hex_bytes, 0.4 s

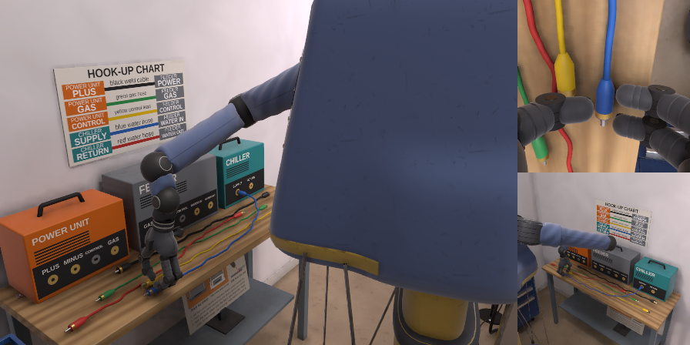R -311 686 1053, -19 98 -1, 77 14 -62, 18, tips 0 -21 159, 15 20 160, -15 20 160. Base. Camera 719, 0 31 95, 100 1 0

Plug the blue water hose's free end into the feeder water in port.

81580487F800800800E298007FC7FD8008018078007FD7FA800800800
